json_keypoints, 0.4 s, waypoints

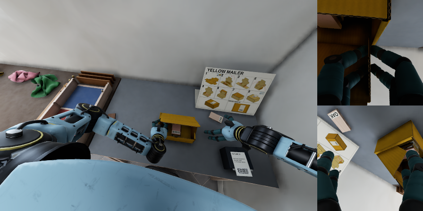R 416 -206 1011, 49 24 -84, -74 62 -25, 112, tips 18 -66 131, 19 66 131, -19 66 131, -19 -66 131. L 389 87 928, 82 14 -56, -19 98 -4, 0, tips 19 5 130, 19 -8 129, -19 -7 130, -19 6 130. Base. Camera 120 19 1549, 52 15 -84, 28 -96 0
{"right": {"points": [357.6, -234.7, 1111.5, 464.7, -246.7, 1027.1, 367.1, -164.5, 994.4], "thumb": [18.4, -66.2, 131.0], "index": [18.6, 66.1, 131.3], "middle": [-18.6, 65.7, 131.1], "ring": [-18.6, -65.8, 131.0]}, "left": {"points": [291.0, 70.7, 995.0, 387.0, 96.9, 927.3, 390.8, 77.3, 928.1], "thumb": [18.7, 5.1, 129.6], "index": [18.6, -7.8, 128.9], "middle": [-18.6, -6.9, 130.4], "ring": [-18.6, 5.8, 130.2]}, "base": [0.0, 0.0, 0.000]}

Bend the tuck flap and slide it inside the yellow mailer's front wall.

{"right": {"points": [422.0, -193.3, 1159.3, 511.7, -186.9, 1056.1, 383.6, -170.6, 1029.9], "thumb": [18.4, -66.0, 130.7], "index": [18.6, 65.7, 131.1], "middle": [-18.6, 65.6, 131.1], "ring": [-18.6, -65.6, 131.2]}, "left": {"points": [291.4, 71.5, 995.9, 387.3, 97.5, 927.8, 391.1, 77.6, 928.7], "thumb": [18.7, -9.9, 121.5], "index": [18.6, 15.2, 115.9], "middle": [-18.6, 23.9, 108.6], "ring": [-18.6, -21.3, 112.2]}, "base": [0.0, 0.1, 0.000]}
